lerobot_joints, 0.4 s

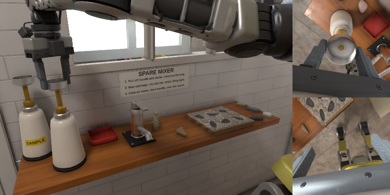R joints 117 3 -82 88 -63 99 -90, 335 67 377, 0 0 -100, 0 -100 0, 110. L joints 63 122 -69 78 -76 91 -166, 127 692 266, 0 1 -100, 83 -56 0, 57. Torso joints 401. Base. Camera -394 412 406, 94 5 -34, 5 -100 -2
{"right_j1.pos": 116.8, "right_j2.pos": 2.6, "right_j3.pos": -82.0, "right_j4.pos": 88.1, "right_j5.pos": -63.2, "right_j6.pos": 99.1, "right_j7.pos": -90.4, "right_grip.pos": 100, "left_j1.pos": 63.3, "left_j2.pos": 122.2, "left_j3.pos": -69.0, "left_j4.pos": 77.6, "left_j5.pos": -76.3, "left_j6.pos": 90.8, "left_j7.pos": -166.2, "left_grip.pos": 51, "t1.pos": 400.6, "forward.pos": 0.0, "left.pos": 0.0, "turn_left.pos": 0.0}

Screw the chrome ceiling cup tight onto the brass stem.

{"right_j1.pos": 116.7, "right_j2.pos": 2.6, "right_j3.pos": -82.0, "right_j4.pos": 88.3, "right_j5.pos": -63.3, "right_j6.pos": 99.0, "right_j7.pos": -90.3, "right_grip.pos": 100, "left_j1.pos": 60.7, "left_j2.pos": 122.5, "left_j3.pos": -68.7, "left_j4.pos": 77.4, "left_j5.pos": -74.5, "left_j6.pos": 89.5, "left_j7.pos": -124.2, "left_grip.pos": 66, "t1.pos": 401.5, "forward.pos": 0.0, "left.pos": 0.0, "turn_left.pos": 0.0}
